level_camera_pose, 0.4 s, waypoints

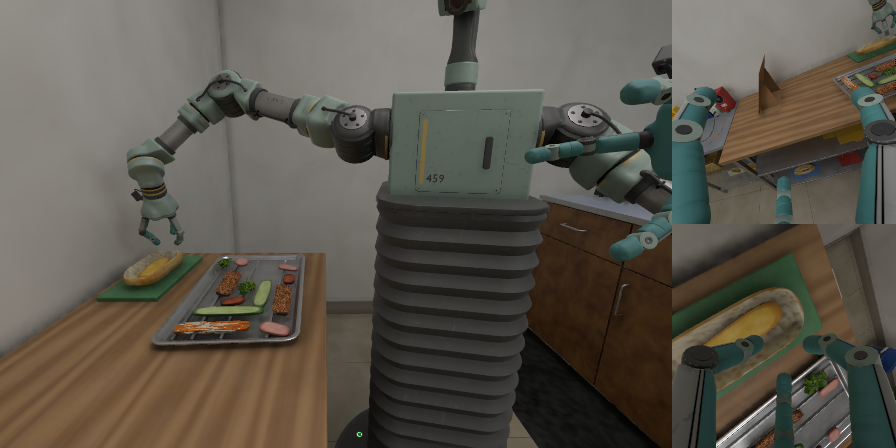R -492 276 916, -5 93 38, 83 -17 52, 47, tips 0 -33 146, 27 15 146, -27 15 146. L 253 22 321, -96 27 -5, -9 -12 99, 142, tips 0 82 147, 71 -41 147, -71 -41 147. Base. Camera 389, 0 24 97, 100 -1 0
R377569479495593538583483552047t500500500i500500500m500500500 L563506330404527495491488599142t500500500i500500500m500500500 B500500500

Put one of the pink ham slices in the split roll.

R403571487491591541586487549042t500502500i499500500m501500500 L564506330404527495491488599142 B500500501
